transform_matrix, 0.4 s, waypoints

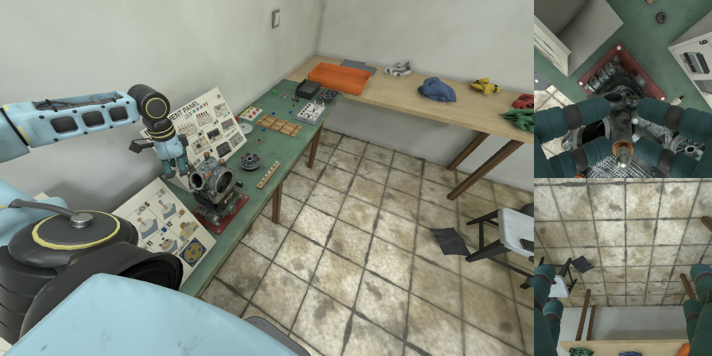R 419 -340 1138, 34 0 -94, 0 100 0, 112, tips 19 -66 131, 19 66 131, -19 66 131, -19 -66 131. L 337 484 1022, 0 0 -100, 66 75 0, 18, tips 18 17 109, 19 -17 109, -19 -17 109, -19 17 109. Base. Head 31 49. Camera 119 41 1465, 56 34 -75, 52 -85 0
right matrix: -0.941 0.001 0.339 0.419 0.002 1.000 0.003 -0.340 -0.339 0.003 -0.941 1.138; gripper: 0.112; thumb: 0.019 -0.066 0.131; index: 0.019 0.066 0.131; middle: -0.019 0.066 0.131; ring: -0.019 -0.066 0.131
left matrix: -0.748 0.664 0.003 0.337 0.664 0.748 -0.003 0.484 -0.004 0.000 -1.000 1.022; gripper: 0.018; thumb: 0.018 0.017 0.109; index: 0.019 -0.017 0.109; middle: -0.019 -0.017 0.109; ring: -0.019 0.017 0.109
base: 0.000 0.000 0.000
head: 0.548 0.850

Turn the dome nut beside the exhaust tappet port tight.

right matrix: -0.938 0.000 0.347 0.419 0.000 1.000 0.002 -0.340 -0.347 0.002 -0.938 1.137
left matrix: -0.753 0.658 -0.002 0.336 0.658 0.753 -0.008 0.474 -0.004 -0.007 -1.000 1.023; thumb: 0.019 0.017 0.109
